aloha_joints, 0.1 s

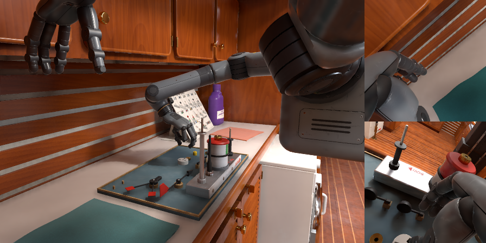R joints 79 46 -87 69 116 -108 -132, 543 -249 102, -6 -18 -98, -99 11 4, 42, tips 17 18 123, 26 76 124, 6 76 125, -13 40 67. L joints 61 138 -38 141 114 -54 35, 429 334 398, 1 0 -100, -100 0 -1, 96, tips 17 13 122, 29 -106 123, 6 -107 125, -18 -107 121. Torso joints 760. Base. Camera 48 630 390, 49 -85 -20, -87 -50 -1
[1.065, 2.415, -0.672, 2.457, 1.997, -0.942, 0.606, 1.00, 0.017, 0.013, 0.122, 0.029, -0.106, 0.123, 0.006, -0.107, 0.125, -0.018, -0.107, 0.121, 1.378, 0.795, -1.526, 1.212, 2.024, -1.884, -2.298, 0.43, 0.017, 0.018, 0.123, 0.026, 0.076, 0.124, 0.006, 0.076, 0.125, -0.013, 0.040, 0.067, 0.760, 0.000, 0.000, 0.000]

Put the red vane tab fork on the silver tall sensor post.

[1.069, 2.414, -0.671, 2.453, 2.004, -0.947, 0.601, 1.00, 0.017, 0.013, 0.122, 0.029, -0.106, 0.123, 0.006, -0.107, 0.125, -0.018, -0.107, 0.121, 1.407, 0.550, -1.526, 0.889, 1.999, -1.914, -2.414, 0.44, 0.017, 0.018, 0.123, 0.026, 0.076, 0.124, 0.006, 0.076, 0.125, -0.013, 0.040, 0.067, 0.758, 0.000, 0.000, 0.000]
